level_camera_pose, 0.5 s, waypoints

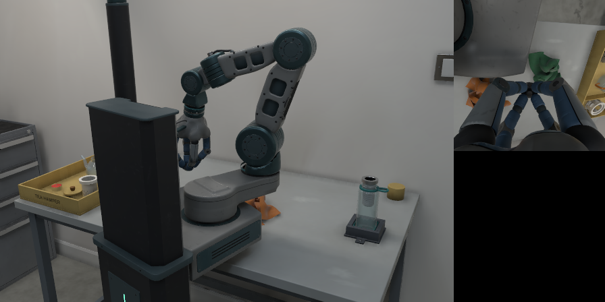R -126 455 1273, -15 98 16, -26 -20 94, 18, tips 0 -19 158, 19 0 158, 0 18 158, -18 0 158. Base. Camera 650, -1 31 95, 100 2 0
R469614568485598516474480594018t500500500i500500500m500500500r500500500 B500500500

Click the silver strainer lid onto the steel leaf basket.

R517604568495596527473473592003t500511495i484500492m500484492r516500492
